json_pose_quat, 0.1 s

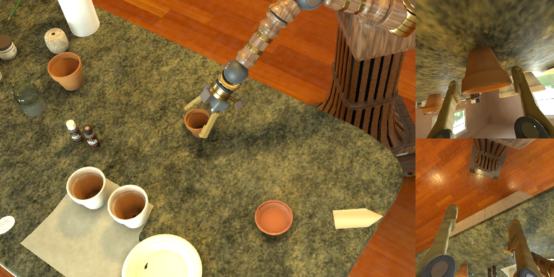R 362 42 1196, 0 0 -100, 0 100 0, 100. L 702 340 969, 68 17 -71, -25 97 0, 100. Camera 692 1385 2404, -1 -56 -83, -98 17 -11
{"right": {"position": [0.362, 0.042, 1.196], "rotation": [0.000, -0.001, -1.000, 0.002], "gripper": 0.100}, "left": {"position": [0.702, 0.340, 0.969], "rotation": [0.376, -0.115, 0.918, 0.047], "gripper": 0.100}}

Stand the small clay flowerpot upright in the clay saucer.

{"left": {"rotation": [0.377, -0.117, 0.917, 0.049], "gripper": 0.074}}
